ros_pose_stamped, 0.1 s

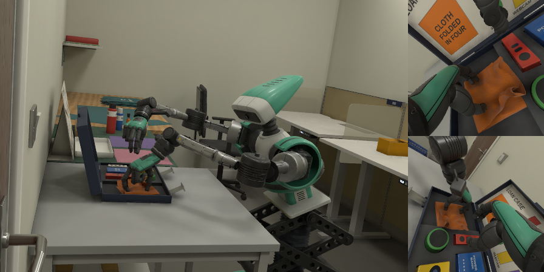R 694 9 130, 11 26 -96, 39 88 28, 44, tips 15 17 124, 24 76 125, 7 77 125, -10 40 66, -21 39 60. L 694 145 24, 1 1 -100, -99 -13 -1, 55, tips 15 -12 124, 24 -82 125, 6 -82 125, -10 -41 66, -21 -39 59. Base. Camera 917 1695 541, -27 -94 -19, -96 25 12
right_pose: {position: {x: 0.6943, y: 0.0091, z: 0.1297}, orientation: {x: 0.204, y: 0.969, z: 0.140, w: 0.026}}
right_gripper: {position: 0.0444}
right_thumb: {thumb_x: 0.0151, thumb_y: 0.0171, thumb_z: 0.1243}
right_index: {index_x: 0.0237, index_y: 0.0763, index_z: 0.1253}
right_middle: {middle_x: 0.0065, middle_y: 0.0767, middle_z: 0.1251}
right_ring: {ring_x: -0.0102, ring_y: 0.0398, ring_z: 0.0661}
right_little: {little_x: -0.0211, little_y: 0.0387, little_z: 0.0598}
left_pose: {position: {x: 0.6936, y: 0.1455, z: 0.0240}, orientation: {x: -0.751, y: 0.660, z: -0.002, w: 0.007}}
left_gripper: {position: 0.0555}
left_thumb: {thumb_x: 0.0149, thumb_y: -0.0116, thumb_z: 0.1245}
left_index: {index_x: 0.0239, index_y: -0.0818, index_z: 0.1255}
left_middle: {middle_x: 0.0063, middle_y: -0.0823, middle_z: 0.1254}
left_ring: {ring_x: -0.0100, ring_y: -0.0407, ring_z: 0.0655}
left_little: {little_x: -0.0212, little_y: -0.0391, little_z: 0.0592}
base: {forward: 0.0000, left: 0.0000, turn_left: 0.000}

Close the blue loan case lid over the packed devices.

right_pose: {position: {x: 0.6941, y: 0.0092, z: 0.1296}, orientation: {x: 0.204, y: 0.969, z: 0.140, w: 0.026}}
right_gripper: {position: 0.0443}
right_thumb: {thumb_x: 0.0152, thumb_y: 0.0171, thumb_z: 0.1243}
right_index: {index_x: 0.0236, index_y: 0.0759, index_z: 0.1251}
right_middle: {middle_x: 0.0065, middle_y: 0.0768, middle_z: 0.1250}
right_ring: {ring_x: -0.0102, ring_y: 0.0399, ring_z: 0.0660}
right_little: {little_x: -0.0208, little_y: 0.0386, little_z: 0.0599}
left_pose: {position: {x: 0.6915, y: 0.1583, z: 0.0244}, orientation: {x: -0.751, y: 0.660, z: -0.003, w: 0.007}}
left_gripper: {position: 0.0556}
left_thumb: {thumb_x: 0.0150, thumb_y: -0.0116, thumb_z: 0.1244}
left_index: {index_x: 0.0239, index_y: -0.0827, index_z: 0.1255}
left_middle: {middle_x: 0.0066, middle_y: -0.0819, middle_z: 0.1253}
left_ring: {ring_x: -0.0101, ring_y: -0.0407, ring_z: 0.0656}
left_little: {little_x: -0.0209, little_y: -0.0392, little_z: 0.0593}
base: {forward: 0.0001, left: 0.0001, turn_left: 0.000}
